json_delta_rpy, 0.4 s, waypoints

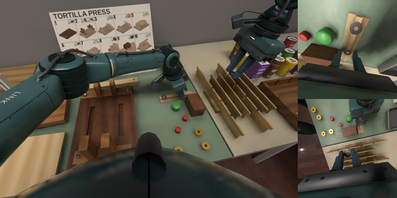R 459 -264 204, -5 20 -98, 98 21 0, 23. L 529 -138 25, 7 -37 -93, 98 22 -1, 33. Base. Head 0 51. Camera 105 0 504, 63 0 -78, 0 -100 0

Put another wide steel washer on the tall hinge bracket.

{"right": {"position": {"x": -0.3, "y": 0.7, "z": 0.7}, "rotation": {"roll": 0.0, "pitch": -0.4, "yaw": 0.7}, "grip": 0.00}, "left": {"position": {"x": 0.0, "y": 0.0, "z": -2.0}, "rotation": {"roll": 0.2, "pitch": 0.1, "yaw": -0.5}, "grip": 0.00}, "base": {"forward": -0.4, "left": 0.0, "turn_left": 0.0}, "head": {"pan": 0.1, "tilt": -0.2}}
